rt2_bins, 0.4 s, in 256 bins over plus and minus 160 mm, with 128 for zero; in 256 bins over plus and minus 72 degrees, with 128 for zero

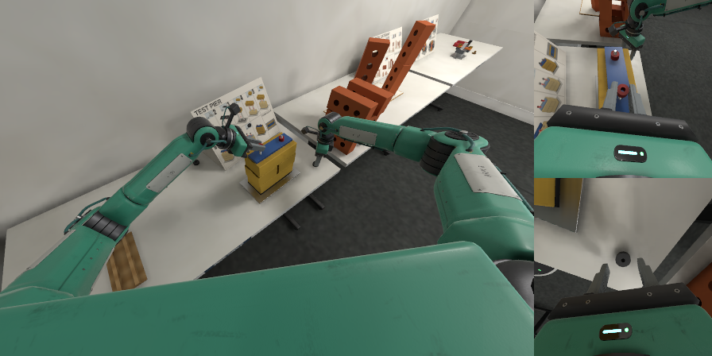R 684 -333 46, 0 0 -100, 92 -40 0, 52. L 600 -44 250, 29 -77 -58, -94 -35 0, 20. Base. Camera 129 -11 691, 59 -8 -80, -13 -99 0

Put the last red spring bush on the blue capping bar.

0 128 128 128 128 128 128 134 128 128 122 128 128 128 215 128 128 128
